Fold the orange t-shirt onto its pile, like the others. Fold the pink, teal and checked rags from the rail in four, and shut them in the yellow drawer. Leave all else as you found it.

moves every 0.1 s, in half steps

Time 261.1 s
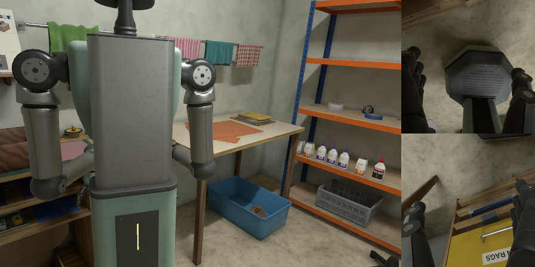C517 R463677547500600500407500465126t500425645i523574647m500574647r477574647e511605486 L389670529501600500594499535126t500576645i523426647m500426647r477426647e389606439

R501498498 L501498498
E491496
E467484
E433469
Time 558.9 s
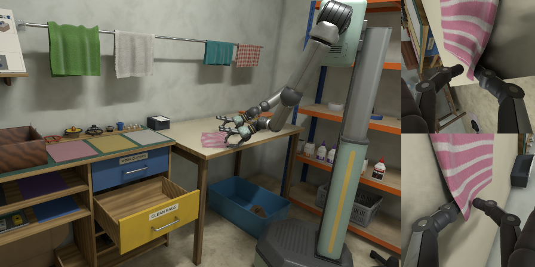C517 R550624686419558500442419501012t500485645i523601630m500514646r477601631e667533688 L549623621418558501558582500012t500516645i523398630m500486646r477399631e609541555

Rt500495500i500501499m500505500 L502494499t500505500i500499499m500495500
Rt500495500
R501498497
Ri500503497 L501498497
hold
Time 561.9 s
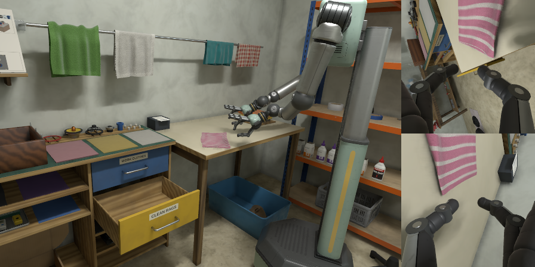C517 R562606686419558500442419501027t500477645i523600631m500522647r477602630e685524701 L562604621419558500558581500028t500523645i523397629m500478647r477397629e621544550

R498498486498502495500 L491498495501506493500e497502479
R496496476492506488500 L481498493500510485500e493504459
R491494465488508483500 L473498488502514479500e479504444
R489496457487510480500 L468498488502518475500
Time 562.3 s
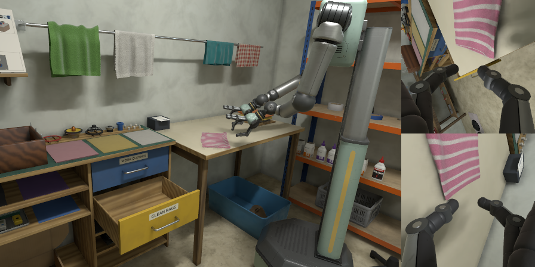C517 R561605682423564500436423507027t500477645i523600631m500522647r477602630e683525701 L559605620425566506565576496028t500523645i523397629m500478647r477397629e619545543

R490496454486510478500 L466496489501520473500
R490494454486510478500 L465494490501520473500
R491494456486510478500 L467494491503520472500
R491496456485510476500 L467494491503522472500
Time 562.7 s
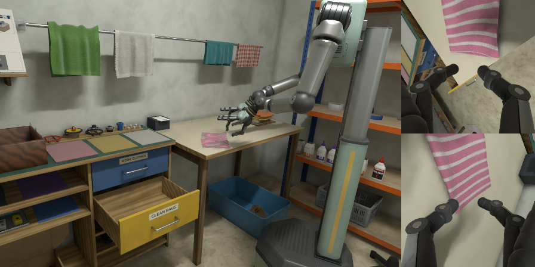C517 R559605672435576498426436521027t500477645i523600631m500522647r477602630e677527698 L551604619441579516578561486028t500523645i523397629m500478647r477397629e614544529

R489494457484510479500 L467494491501522473500
R491496456484510479500e453508477 L466496489501520473500
R491496456486510478500 L467498491503520472500
R490496458486510478500 L467498491503520472500
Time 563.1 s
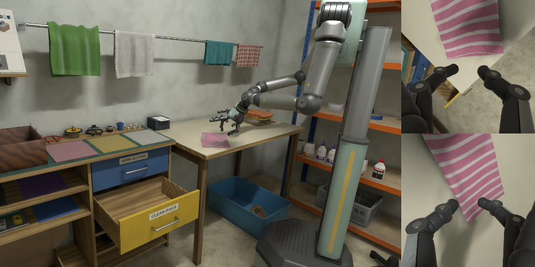C517 R557605663447585493419452533028t500477645i523600631m500522647r477602630e667530693 L544604617461589524585545474028t500523645i523397629m500478647r477397629e622545531

R491498456485508476500 L465496490501522473500
R489496457485510476500 L466498489500522471500
R489496457486510478500 L465498490500520471500
R491496456484510479500 L466498489501518473500
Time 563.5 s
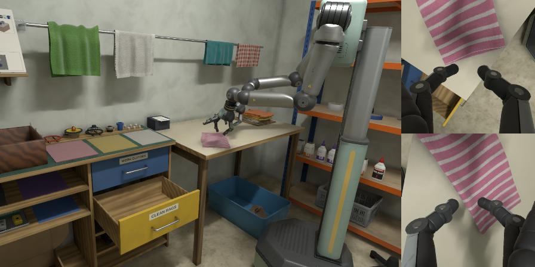C517 R554605654462591487415471544028t500477645i523600631m500522647r477602630e656532684 L536604615485594529588527460028t500523645i523397629m500478647r477397629e622544550

R493496459487508480500 L467496491500518476500
R492496462487508482500 L473496493501516478500e427472548
R494498472491506484500 L478496495501512482500
R496498477493504490500 L484496494501510487500
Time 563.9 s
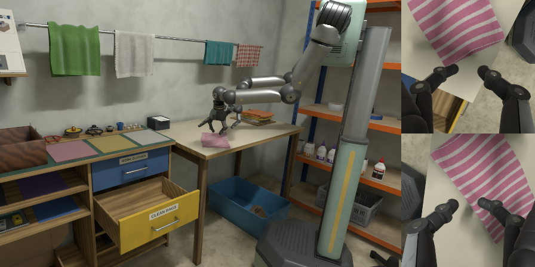C517 R553604646472594480415486551028t500477645i523600631m500522647r477602630e646531677 L531604614502595530586514451028t500523645i523397629m500478647r477397629e609539562

R501496487496502495500 L494494496
L499496498
hold
L502498499
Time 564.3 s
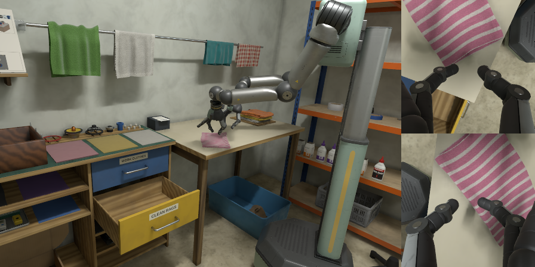C517 R552604644475594478415490552028t500477645i523600631m500522647r477602630e644531675 L530603613508595530584510447028t500523645i523397629m500478647r477397629e606537563

hold
hold
R500500500
hold
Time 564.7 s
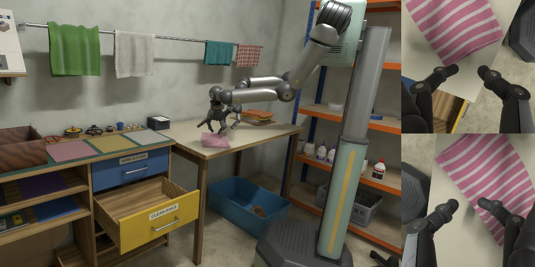C517 R552604644475594478415490552028t500477645i523600631m500522647r477602630e644531676 L529603613507595530585510448028t500523645i523397629m500478647r477397629e606537563

hold
hold
hold
Le484498494
hold
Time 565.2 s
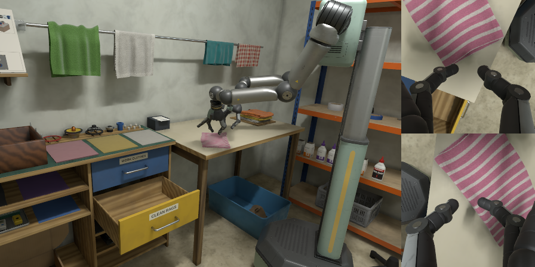C517 R552604644475594478415490552028t500477645i523600631m500522647r477602630e644531676 L530603613507595530585510448028t500523645i523397629m500478647r477397629e605537563

Le483496492
hold
hold
hold
hold
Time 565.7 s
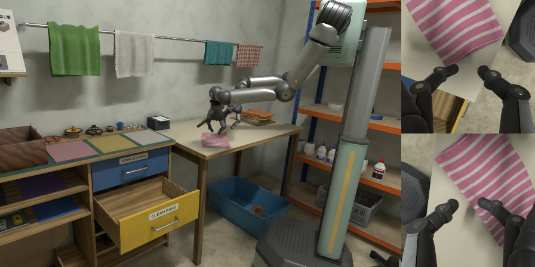C517 R552604644475594478415490552028t500477645i523600631m500522647r477602630e644531676 L529603613507595530585510448028t500523645i523397629m500478647r477397629e604537562

B500504496
B501511488
B503520478
B505528469
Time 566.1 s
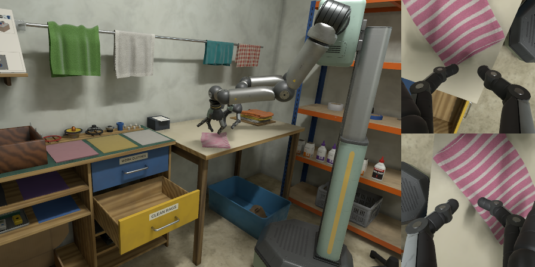C517 R553604646474594479417490555028t500477645i523600631m500522647r477602630e645531673 L529603615508595530583510445028t500523645i523397629m500478647r477397629e601537560

B506536460
B507544452
B508550445
B509555440
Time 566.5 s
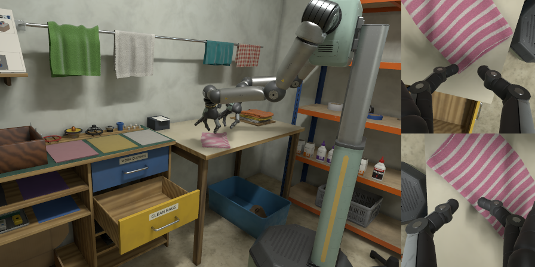C517 R551604646472594483426490566028t500477645i523600631m500522647r477602630e647531661 L524603619512595529574510434028t500523645i523397629m500478647r477397629e588537555

B511560433
B512564429
B512566426
B513568424
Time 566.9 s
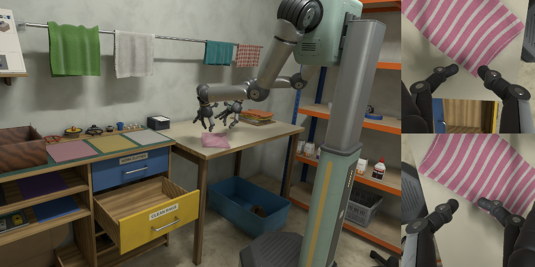C517 R551604648469594489441490580028t500477645i523600631m500522647r477602630e648531642 L518603628518595525559510420028t500523645i523397629m500478647r477397629e567537552

B514569423
B513569423
B512567426
B512566427
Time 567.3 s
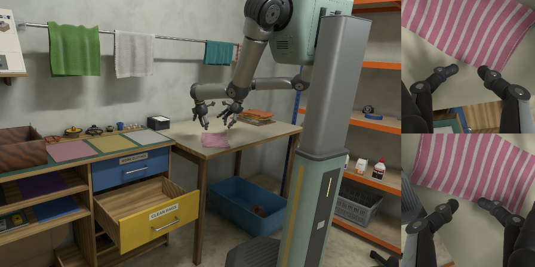C517 R550604650467594496459490590028t500477645i523600631m500522647r477602630e643531622 L514603637523595521541510409028t500523645i523397629m500478647r477397629e545537553

B512561432
L503498499 B510557436
B509550444
B508545450
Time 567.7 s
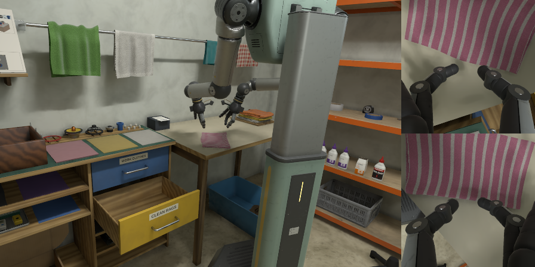C517 R550604652467595503480490597028t500477645i523600631m500522647r477602630e636531607 L512603647527595516520510403028t500523645i523397629m500478647r477397629e526537558

B506537458
B504530467
B503523475
B502513485
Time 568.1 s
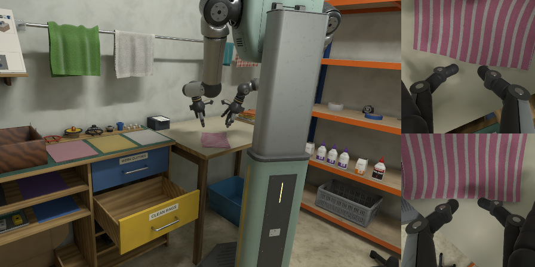C517 R551604653468595506490490599028t500477645i523600631m500522647r477602630e632531599 L512603653529595513510510401028t500523645i523397629m500478647r477397629e517537562

B500505494
hold
hold
hold
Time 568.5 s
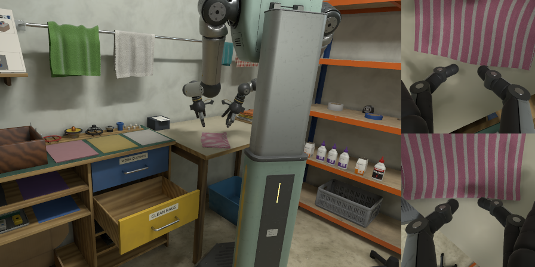C517 R551604653468594507491490599028t500477645i523600631m500522647r477602630e631531598 L513603653529595512509510401028t500523645i523397629m500478647r477397629e516537562

hold
hold
hold
hold
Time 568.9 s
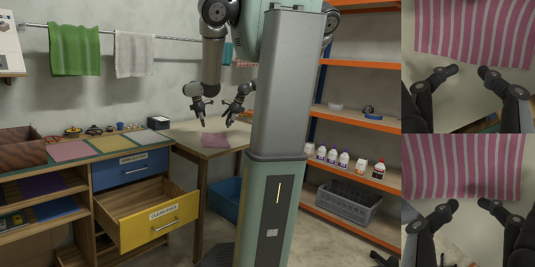C517 R551604653468594507491490599028t500477645i523600631m500522647r477602630e631531598 L512603653529595512509510401028t500523645i523397629m500478647r477397629e516537562

hold
R498510498498500500500 L502510498498500500500
R497524497496502499500 L502524498496502501500
R494538499494504499500 L502536500494502501500
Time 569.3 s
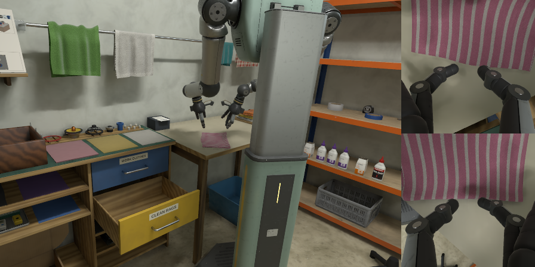C517 R551607653468595505492491599028t500477645i523600631m500522647r477602630e630531599 L513606653529595510508508401028t500523645i523397629m500478647r477397629e514537563

R494544499492504498500 L502544502494502501500
R494546499492502498500 L502546500494504501500
R496546499494502499500 L500546498494502501500
R497544495494502501500 L502542498494502501500
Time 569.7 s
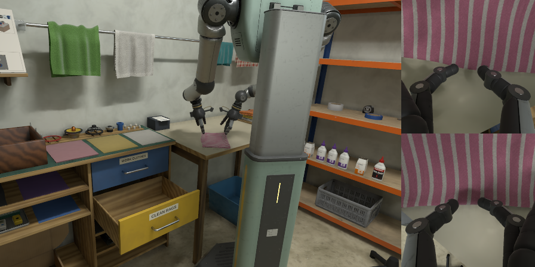C517 R550616654470595501493497600028t500477645i523600631m500522647r477602630e624530600 L513615654528596505506504400028t500523645i523397629m500478647r477397629e508534568

R499538496 L502536498
R498528498498500500500 L502528498498500500500
R498522498 L501522496
R500510498
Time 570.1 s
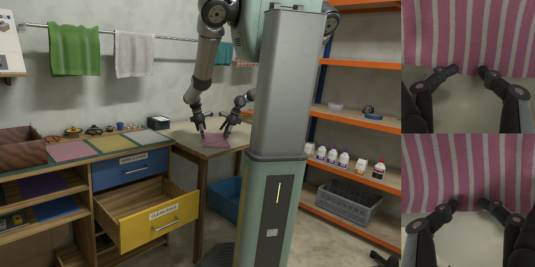C517 R549625654470595498494500600028t500477645i523600631m500522647r477602630e619528602 L514624654529596502505500400028t500523645i523397629m500478647r477397629e505531572

L500500498500500500500
hold
hold
L501498496
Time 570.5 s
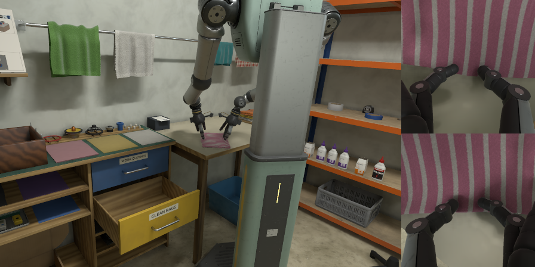C517 R549625654470595499494500600028t500477645i523600631m500522647r477602630e619528602 L514624654529596502505500400028t500523645i523397629m500478647r477397629e505531573

hold
L501498496
R499498496 L503498497
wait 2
L501496496
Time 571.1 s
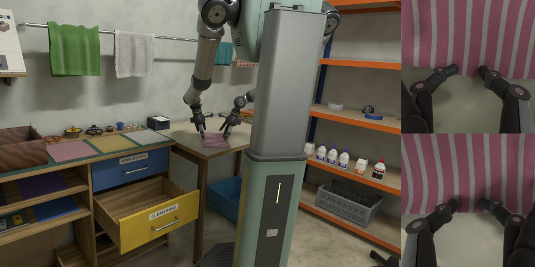C517 R549625653470595499494500600028t500477645i523600631m500522647r477602630e619528601 L514624653529596502505500400028t500523645i523397629m500478647r477397629e505531572

hold
L500498498
R500500498 L502502498
R498504498 L502504498
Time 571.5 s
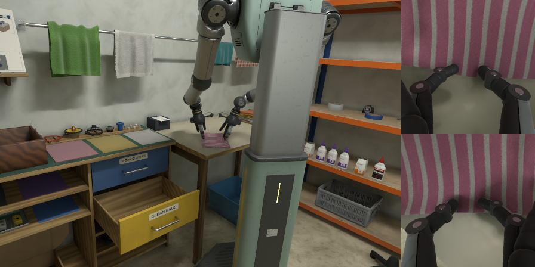C517 R549625653470595499494500600028t500477645i523600631m500522647r477602630e619528601 L514624653529596502505500400028t500523645i523397629m500478647r477397629e505531572

R498504498 L503504497
R500504498 L501504496
R500504498 L503504497
R498502498 L502504498
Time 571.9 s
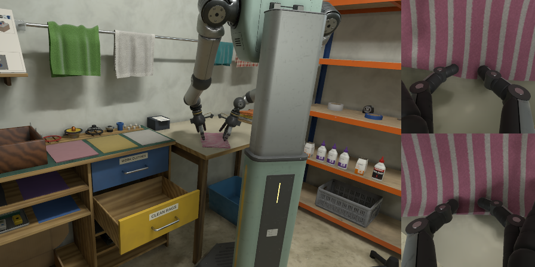C517 R549627653470595499494500600028t500477645i523600631m500522647r477602630e618528602 L514625653529596502505500400028t500523645i523397629m500478646r477397629e505530573

R498502500
R498504500 L503504497
R498506498
hold
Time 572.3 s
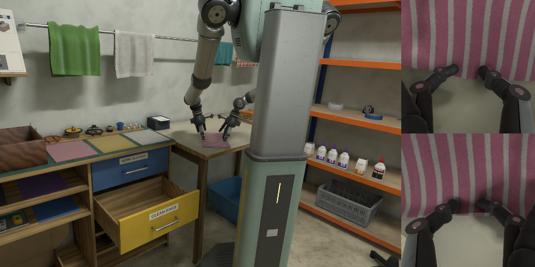C517 R548627653470595499494499600027t500477645i523600631m500521646r477602630e617528602 L514625654529596502505500400027t500524645i523397629m500479646r477397629e505530574

hold
R500504498498502502500 L503504497498500500500
R500504498494502501500 L503504497494500499500m500499501
R498504498494500499500 L503502497
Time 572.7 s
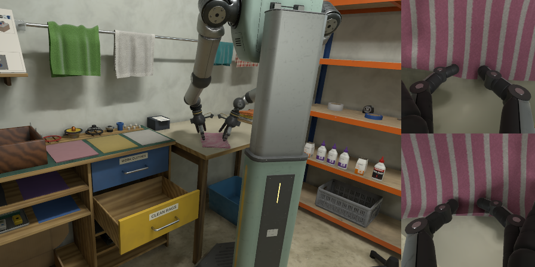C517 R548627654469595497495502600026t500476645i523600631m500520646r477602630e615527603 L514625654529596500505498400027t500524645i523397629m500479646r477397629e504529575

Rm500502501 Lm500498501
R501504494t500502500i500502498m500499501 Lt500498500m500501500
Rt500507498i500500499m500492498r500497502 L503504495t500493498i500503503m500509498r500502502
Rt500512496i500497503m500485495r500494505 L503504495498500502500t500488496i500506505m500516494r500505505
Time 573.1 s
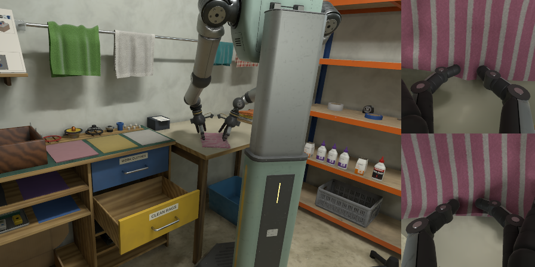C517 R548628654470595496495502600019t500479644i523599633m500516645r477600631e614526604 L515626654529596500505498400020t500521644i523398630m500484645r477398630e504529576

Rt500513496i500495504m500483494r500494505 L501502494t500487496i500506505m500518494r500508506
Rt500508498i500494504m500491498r500494505 Lt500491498i500506505m500509497r500507506
R500502498t500503500i500494504m500499501r500494505 L500500498t500498501i500506505m500499502r500506505
R501502496t500500501i500493504m500503502r500493505 L502500498t500501502i500506505m500495504r500507505
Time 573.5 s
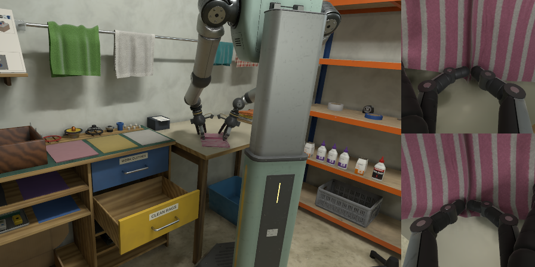C517 R548628654470595496495503600001t500487642i523592637m500506642r477596635e614526604 L514626653528596499506497400001t500513642i523405635m500494642r477405636e505528576

Rt500499502i500493504m500504503 L503502497i500503502m500495503r500502502
R501504494i500495503m500504503r500496503 Li500500499m500497502r500499499
Ri500499500m500504502 Li500497498
R501506494498500502500t500498501i500503498r500498501 Li500496497m500497501
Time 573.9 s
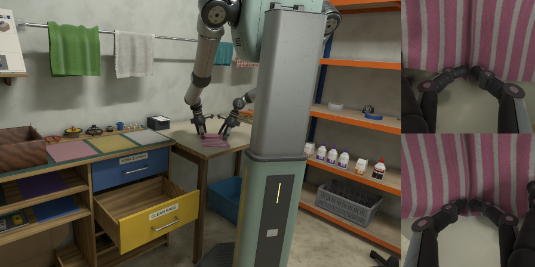C517 R548628654470595497495502600004t500487643i523586641m500509644r477594636e614526603 L515626653528596499506497400004t500513643i523406636m500491644r477407637e504528576

Rt500496502i500509494m500506502r500502498 Lt500504501i500495496m500494502r500495496
Rt500493502i500514491m500508502r500507494 Lt500506502i500495496m500491503r500492493
R501504496i500513490m500509502r500508493 Lt500507502m500491503r500492493
Rt500491502m500510502r500507494 Lt500508502m500490503r500494495
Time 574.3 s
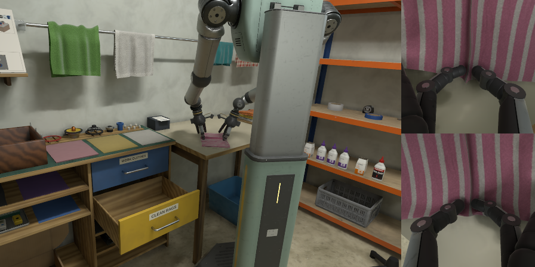C517 R548628654469595496495502600008t500486643i523599632m500512644r477599632e614526604 L515626654528596499506497400007t500514643i523402634m500489644r477400631e504528576

Rt500491503m500510503 Lt500508502i500496496m500489503
Rt500491502m500510503 Lt500508502i500497497m500488503
Rt500492502m500510503 Lt500508502i500497497m500488503
Rt500499500m500501501 Lt500501501m500499501r500501501
Rt500507498i500498502m500492498r500497503 L501504496t500494499i500498499m500508498r500504503
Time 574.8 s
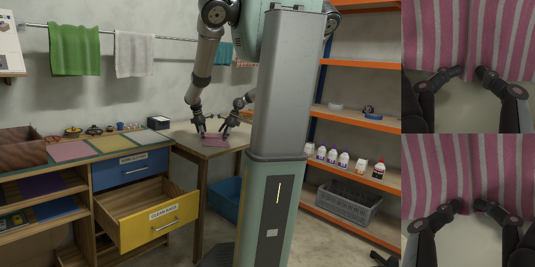C517 R548628654469595496495503600018t500480644i523602629m500516645r477603629e614526604 L515626654528596499506497400017t500519644i523401632m500485645r477397629e504528576

Rt500512496i500496504m500485495r500494505 Lt500489497i500502502m500515495r500506505
Rt500513496i500494505m500484494r500494505 Lt500488496i500506504m500516494r500506505
Rt500510497i500494505r500494505 Lt500489496i500506505r500506505
Rt500508498i500494505m500493497r500494505 Lt500492498i500506505m500506498r500506505
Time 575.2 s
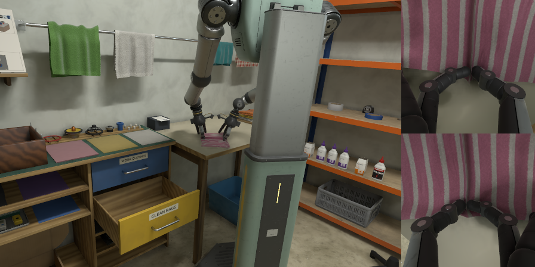C517 R548628653469595496495503600000t500488642i523597634m500505642r477597634e614526604 L515626653528596498505497400000t500513643i523405636m500496642r477404634e504528576

R503504497t500506499i500493505m500494499r500494505 Lt500495499i500507504m500503500r500507505
Rt500504500i500493505m500497500r500493505 Lt500497500i500505504m500501501r500507504
Rt500502500i500493504m500499500 Lt500498500i500504503m500499501r500505503
Rt500502500i500493504m500501501 L503504497i500504502m500498501r500505503
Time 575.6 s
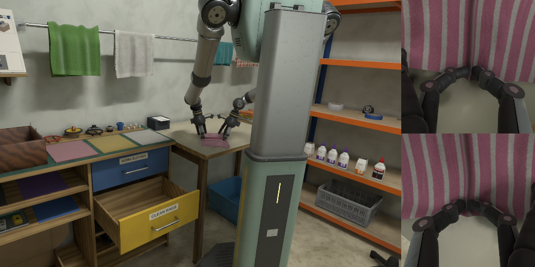C517 R548628654469595496495502600000t500488643i523589639m500506643r477594636e614526604 L515626654528596499505497400001t500513643i523411640m500495643r477410639e504528576

Rt500501500i500497502m500501501r500496503 Li500499499r500505503
Rt500500501i500506496m500503502r500502499 Lt500498500m500499501r500504502
Rt500496502i500517488m500505503r500508493 Lt500495499i500499499m500504499r500503502
Rt500501500i500513490m500498500r500506495 Lt500491497i500502501m500510496r500504502
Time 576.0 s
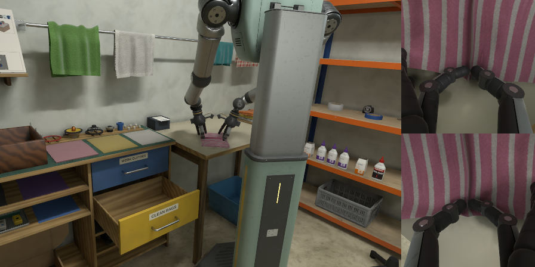C517 R548628654469595496495502600001t500489643i523590639m500507644r477595635e614526604 L515626654528596499506497400002t500513643i523411640m500494644r477411639e504528576

Rt500505498i500502498m500490496r500501499 L501504496t500490496i500504502m500512494r500506504
Rt500509496i500494505m500485493r500494505 Li500505503m500512494r500507504
Ri500494505 L501502496t500490496i500506503
R503504497t500509497i500493505r500494505 Li500505503
